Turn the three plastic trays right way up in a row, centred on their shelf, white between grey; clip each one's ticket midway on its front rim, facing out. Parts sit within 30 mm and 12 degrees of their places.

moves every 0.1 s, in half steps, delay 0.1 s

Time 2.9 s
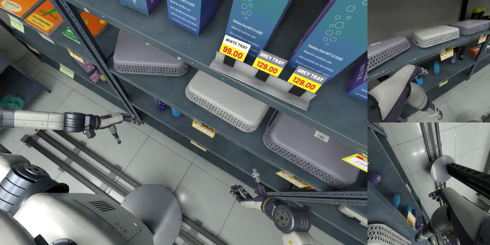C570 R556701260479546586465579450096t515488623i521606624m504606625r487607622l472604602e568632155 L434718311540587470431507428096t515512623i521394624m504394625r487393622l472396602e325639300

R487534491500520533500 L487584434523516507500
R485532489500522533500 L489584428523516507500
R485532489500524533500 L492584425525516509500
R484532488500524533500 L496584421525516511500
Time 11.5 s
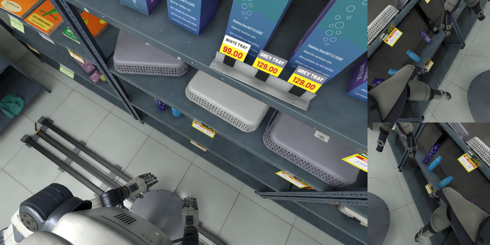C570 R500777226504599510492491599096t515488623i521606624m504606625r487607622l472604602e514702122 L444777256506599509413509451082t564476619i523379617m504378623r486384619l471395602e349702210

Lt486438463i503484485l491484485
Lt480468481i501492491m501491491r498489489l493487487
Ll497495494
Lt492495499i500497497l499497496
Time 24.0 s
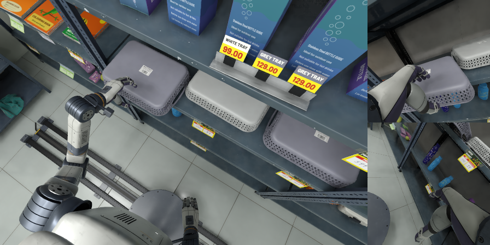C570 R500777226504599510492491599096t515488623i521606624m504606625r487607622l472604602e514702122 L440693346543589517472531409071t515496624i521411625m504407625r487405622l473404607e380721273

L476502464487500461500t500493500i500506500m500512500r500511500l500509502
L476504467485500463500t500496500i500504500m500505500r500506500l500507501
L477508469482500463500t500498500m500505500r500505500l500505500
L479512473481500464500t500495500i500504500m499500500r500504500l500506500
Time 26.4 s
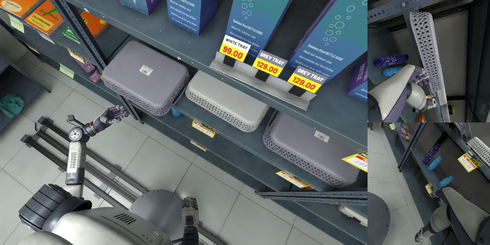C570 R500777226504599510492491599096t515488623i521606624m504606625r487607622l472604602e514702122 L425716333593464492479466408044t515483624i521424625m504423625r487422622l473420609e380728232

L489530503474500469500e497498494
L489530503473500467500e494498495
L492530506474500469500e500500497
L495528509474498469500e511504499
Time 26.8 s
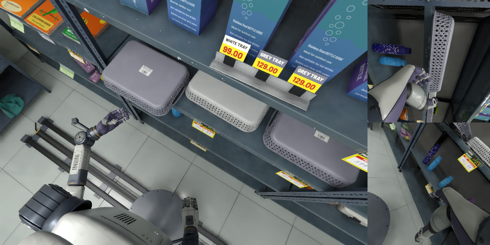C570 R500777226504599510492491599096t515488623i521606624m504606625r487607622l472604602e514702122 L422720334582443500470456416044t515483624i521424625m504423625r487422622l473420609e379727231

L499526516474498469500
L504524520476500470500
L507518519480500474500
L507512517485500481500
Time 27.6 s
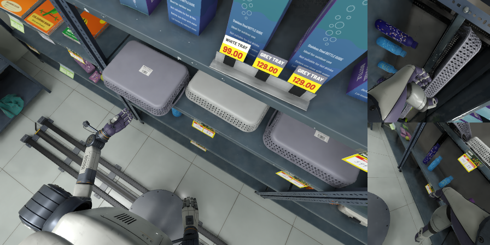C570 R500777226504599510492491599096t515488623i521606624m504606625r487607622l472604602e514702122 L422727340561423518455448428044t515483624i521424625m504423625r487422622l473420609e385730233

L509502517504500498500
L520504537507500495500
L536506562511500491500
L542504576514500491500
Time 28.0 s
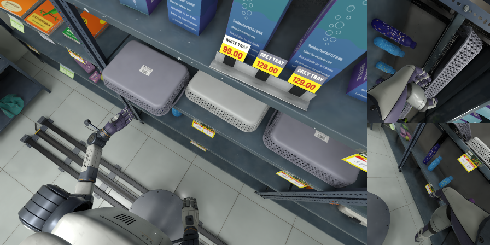C570 R500777226504599510492491599096t515488623i521606624m504606625r487607622l472604602e514702122 L423727343560422516454450426044t515483624i521424625m504423625r487422622l473420609e387730237

L540484569518500489500
L528460550519500488500
L517442529519500488500
L511436521519500488500
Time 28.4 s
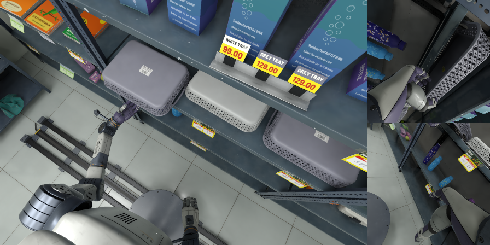C570 R500777226504599509492491599096t515488623i521606624m504606625r487607622l472604602e514702122 L431724355554416506451463421044t515483624i521424625m504423625r487422622l473420609e396731253

L508444515517500491500
L506460511512500492500
L503478506
hold
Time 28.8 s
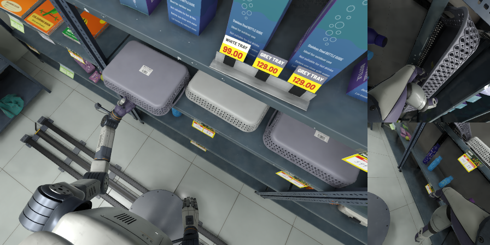C570 R500777226504599510492491599096t515488623i521606624m504606625r487607622l472604602e514702122 L432713358548412496448475418044t515483624i521424625m504423625r487422622l473420609e400730259

hold
hold
hold
hold
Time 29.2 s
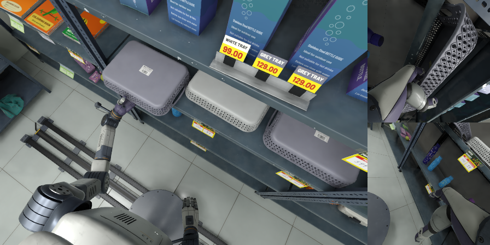C570 R500777226504599510492491599096t515488623i521606624m504606625r487607622l472604602e514702122 L432712359547412496448476418044t515483624i521424625m504423625r487422622l473420609e401730259

Lt500495500i500504500m500505500r500505500l500504500
hold
Li500504500m500505500r500506500l500504500
Lt500496500i500504500m500505500r500506500l500504500
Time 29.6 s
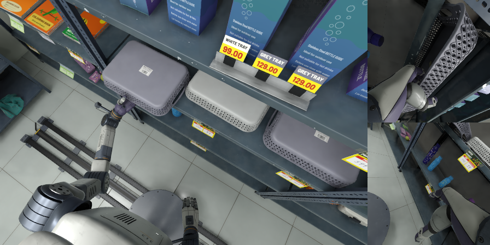C570 R500777226504599510492491599096t515488623i521606624m504606625r487607622l472604602e514702122 L432712359547412496448476418038t515480624i521427625m504427625r487426622l473423609e401730259

Lt500496500i500504500m500505500r500506500l500504500
Li500504500m500505500r500506500l500504500
Lt500496500i500504500m500505500r500506500l500504500
Lt500496500i500504500m500505500r500506500l500505500
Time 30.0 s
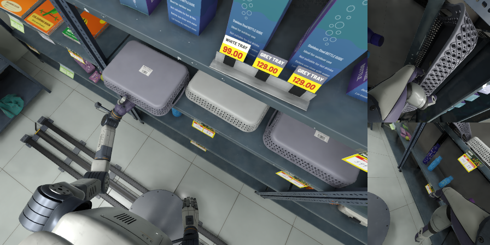C570 R500777226504599510492491599096t515488623i521606624m504606625r487607622l472604602e514702122 L432712359547412496448476418028t515476624i521431625m504433625r488433622l472428609e401730259

Lt500496500i500504500m500505500r500506500l500505500
Lt500496500i500504500m500505500r500506500l500505500
Lt500496500i500504500m500505500r500506500l500506500
Lt500496500i500504500m500505500r500506500l500506500
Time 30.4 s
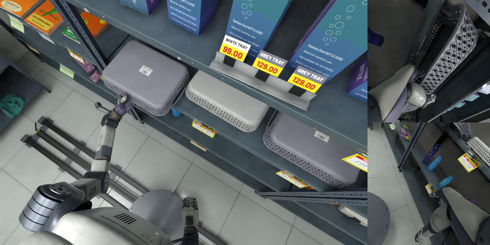C570 R500777226504599510492491599096t515488623i521606624m504606625r487607622l472604602e514702122 L432712359547412496448476418019t515471624i521436625m504439625r487440622l472434609e401730259

Lt500495500i500504500m500505500r500506499l500506500
Lt500495500i500504500m500505500r500505499l500506500
Lt500495500i500504500m500505500l500506500
Lt500495500i500505500m500505500l501506500
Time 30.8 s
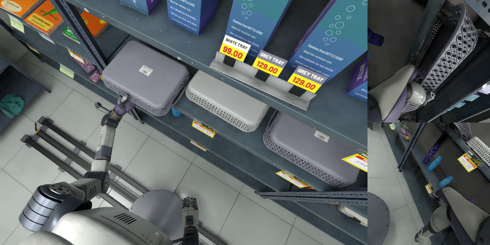C570 R500777226504599510492491599096t515488623i521606624m504606625r487607622l472604602e514702122 L432712359547412496448476418008t515466624i521441625m504445625r487448621l472441610e401730259

Lt499500500i500505500m500503500r500500501
Li500505500m500501500
Lt500495499m500502499r500501500l500503500
Lt502482494i500506497m500505497r501503499l500504500
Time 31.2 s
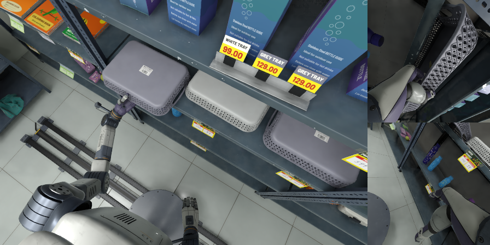C570 R500777226504599510492491599096t515488623i521606624m504606625r487607622l472604602e514702122 L432712359547412496448476418003t515465625i521446625m504448626r487448622l473447610e401730259

Lt503471488i499511494m501508496r501505498
Lt504467484i499513493m501510495r501505497l501503499
hold
hold
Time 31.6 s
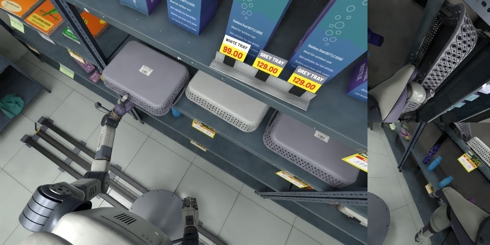C570 R500777226504599510492491599096t515488623i521606624m504606625r487607622l472604602e514702122 L432712358547412496449477418000t515462624i521449624m504449625r488449622l472449610e401730259

hold
L495492490507502495500r500504498
L489482482515502489500
L481470470525500482500
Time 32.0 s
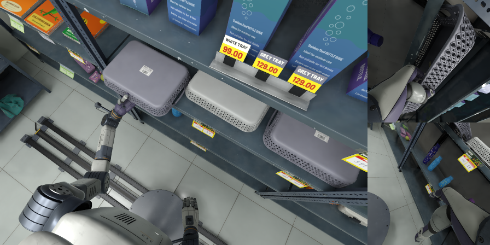C570 R500777226504599510492491599096t515488623i521606624m504606625r487607622l472604602e514702122 L432711358546411494448478417000t516461624i522449624m504449625r488449621l473450609e401730259

L474464457530500479500
L462468431526504483500i497515493r501501500
L449476408521508492500e473510443
L441482393516510501500e454508426
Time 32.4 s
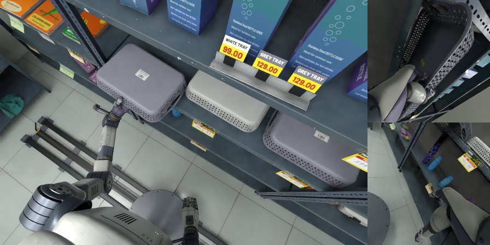C570 R500777226504599509492491599096t515488623i521606624m504606625r487607622l472604602e514702122 L427705349535409479446499416000t517461624i520447624m504450625r488452620l473452609e403731258

L441478393517510508500e448502426
L449464408522508514500t500471485i503517492m501506496r500501499e449496443
L458452424529504521500e447494463
L470444449534500525500t496472486i503517493m500502499
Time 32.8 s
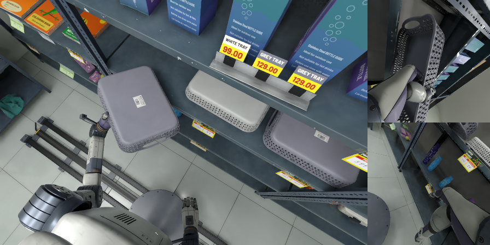C570 R500777226504599510492491599096t515488623i521606624m504606625r487607622l472604602e514702122 L415701328538414467441505419000t521459624i517446625m504454623r488452620l473452609e393732243

L480446466537496525500t491473487i499516493m500501500
L485452478535494524500
L488458481535492524500t489472486m500502499
L489460482534490525500t492473486i501519491m501506496
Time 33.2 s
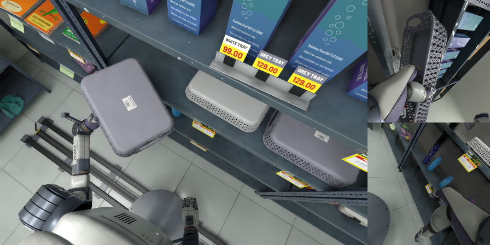C570 R500777226504599510492491599096t515488623i521606624m504606625r487607622l472604602e514702122 L411691319553432449441513421000t521459624i519445625m504454623r488453619l473452609e384730243

L489462479535492524500
L488468478535492524500t491476488i504519492
L488472478535492524500t497473486i504518492m500500501l499497500
L489474477534490525500
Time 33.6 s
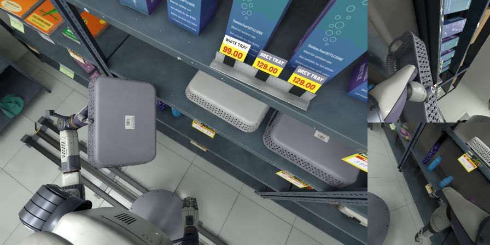C570 R500777226504599510492491599096t515488623i521606624m504606625r487607622l472604602e514702122 L409685315566456439442521421000t524456623i516444625m505458620r488453619l473452609e378727245

L489474477531490525500
L490474478531490525500t491474487i496519492l500501500
L493474481531490528500
L495476485531490528500
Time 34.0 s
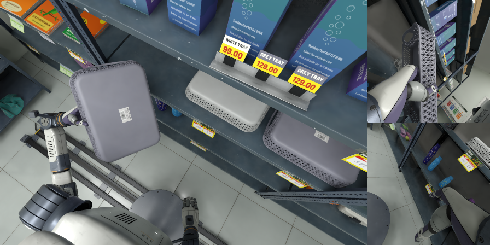C570 R500777226504599510492491599096t515488623i521606624m504606625r487607622l472604602e514702122 L407681310576484438443528423000t528456623i523443626m505458622r488453619l473449609e371724246

L497476489531490528500t495478488i503521491m500501499
L500476492531488525500i504519492m500499500l500498500
L503476494533488527500
L504478498533486527500
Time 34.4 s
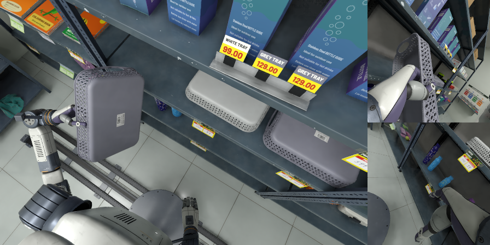C570 R500777226504599510492491599096t515488623i521606624m504606625r487607622l472604602e514702122 L407678308581513443442533425000t532449619i522444626m505459621r488453619l473450609e365721248

L504480501531486525500
L507482504532486524500
L509484505532486524500
L510484507535486524500
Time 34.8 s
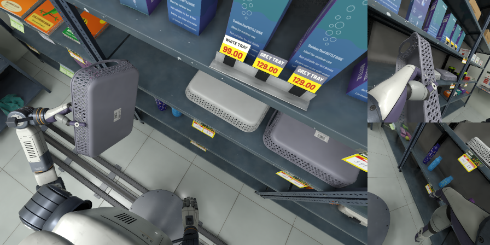C570 R500777226504599510492491599096t515488623i521606624m504606625r487607622l472604602e514702122 L408675309581539456443538427000t535451620i525445625m505458621r488453619l473448609e361718250

L512486508535486524500
L512490511535486524500
L513494512535486524500
L515496516535488524500
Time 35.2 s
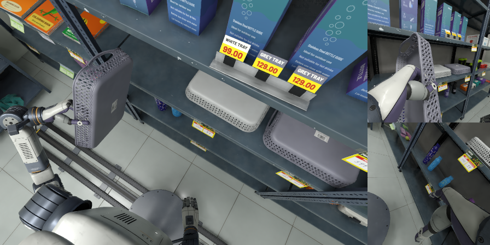C570 R500777226504599510492491599096t515488623i521606624m504606625r487607622l472604602e514702122 L410673311575561476442544431000t535451620i525446625m505458621r488453619l473448609e359717253

L517500520535490524500
L521504524534492525500
L526510531535492526500
L529516540537492525500
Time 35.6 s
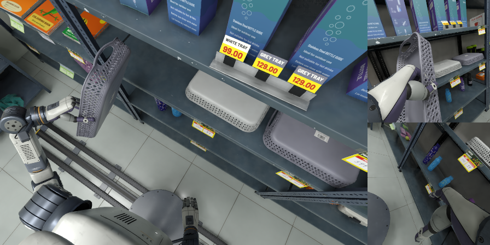C570 R500777226504599510492491599096t515488623i521606624m504606625r487607622l472604602e514702122 L413674316564576497439549438000t535451620i525446625m505458621r488453619l473448609e358715256

L534524546537492525500
L538534553535492526500
L543544557534492528500
L541552553533488529500
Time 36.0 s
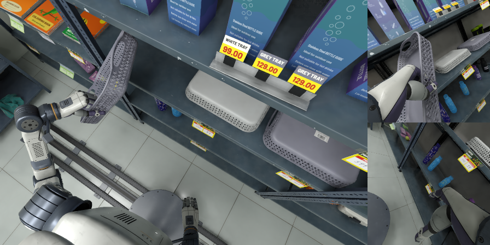C570 R500777226504599510492491599096t515488623i521606624m504606625r487607622l472604602e514702122 L419680326549585519433551446000t535451620i525446625m505458621r488453619l473448609e359715259

L536556546531486528500
L524552527530482527500
L511542512528478525500
L501528501525480520500
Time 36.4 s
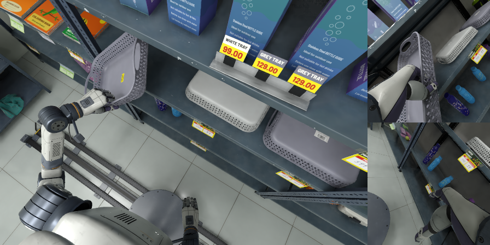C570 R500777226504599510492491599096t515488623i521606624m504606625r487607622l472604602e514702122 L425691336529587540427547450000t536451620i526446625m505458621r488453619l473448609e361717257

L498518496519484515500
hold
L500502497504498504500
hold
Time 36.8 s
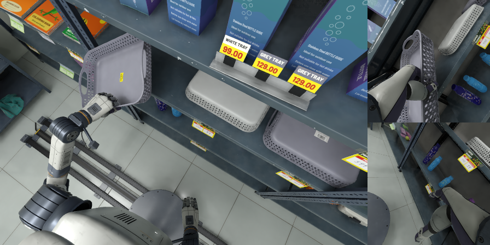C570 R500777226504599510492491599096t515488623i521606624m504606625r487607622l472604602e514702122 L425695336514584553428546447000t536451620i526446625m505458621r488453619l473448609e364720251

hold
L500498500503500500500
hold
hold
L497504494496502499500t485479490i494516493m500501500
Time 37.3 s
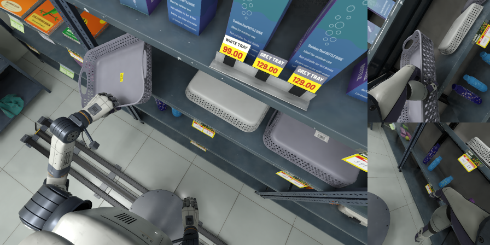C570 R500777226504599510492491599096t515488623i521606624m504606625r487607622l472604602e514702122 L425695336514583553428545448000t536451620i526446625m505458621r488453619l473448609e363720251

L497508489487506496500
L498512482478510494500
L503510479474516496500t489481490i498518492
L518500486480526501500
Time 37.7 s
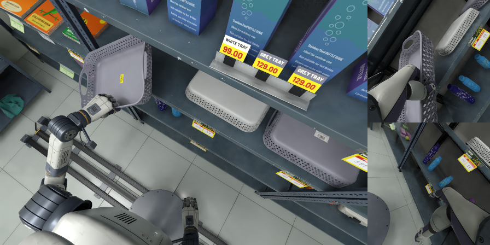C570 R500777226504599510492491599096t515488623i521606624m504606625r487607622l472604602e514702122 L425697334517587545427542447000t532449620i521445626m505458621r488453619l473448609e361718252

L535486500490532505500
L548476519500536508500t489481490m500499500
L551474536508534512500
L551476557514532518500e507452606
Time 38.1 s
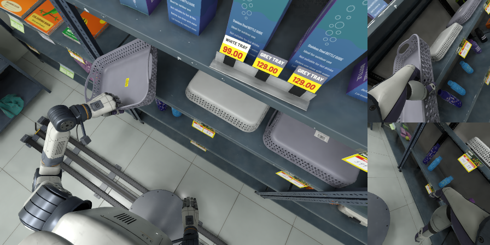C570 R500777226504599510492491599096t515488623i521606624m504606625r487607622l472604602e514702122 L431696333522592532416535459000t531449620i519446625m505459621r488453619l473448609e357712264

L548480575517526520500e520450607
L539488600517520523500e529450605
L528498622514518523500e539450597
L514514639511516523500t478486495i501508497e548458587
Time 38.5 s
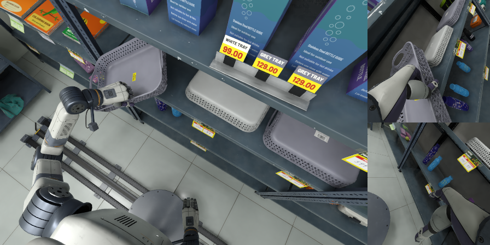C570 R501777225504599510492490599096t515488623i521606624m504606625r487607622l472604602e514702122 L442691343515593535407525474000t543446616i519455621m505458621r488453619l473448609e360703284

L500530656507516522500e553464575
L485514519500500497500t472496502e498502496 B500500500
L471514496497500492500
hold
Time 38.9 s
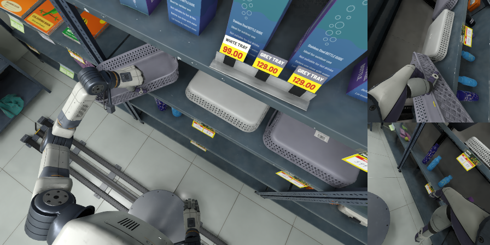C570 R502777225504599510492490599096t515488623i521606624m504606625r487607622l472604602e514702121 L448689357501592540405513472000t556436607i520463618m505458621r488453619l473448609e368696297

hold
L503502508
L501504511
L495502506
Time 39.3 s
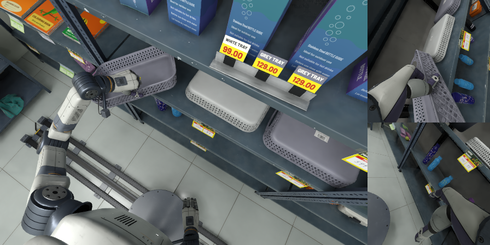C570 R501777226504599510492491599096t515488623i521606624m504606625r487607622l472604602e514702122 L447690354506593536405516473000t554438609i519464617m505458621r488453619l473448609e367697295

L496502502
L499502501506506500500
L503502503
L501502501
